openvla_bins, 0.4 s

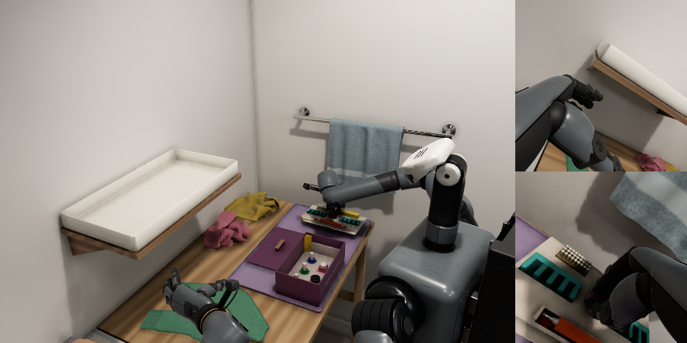R 302 167 1729, 4 90 43, 53 -39 76, 7, tips 17 34 123, 24 57 125, 6 57 124, -13 41 57. L -139 255 1011, 10 -16 98, 99 10 -9, 96, tips 17 13 122, 29 -106 123, 6 -107 125, -18 -107 121. Base. Camera 974, -4 -90 -43

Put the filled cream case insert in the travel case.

127 106 118 128 103 117 0 128 128 128 128 128 128 128 128 128 128 128 128 128 128 128 128 128 128 255 128 128 128 128 128 128 128 128 128 128 128 128 128 128 128
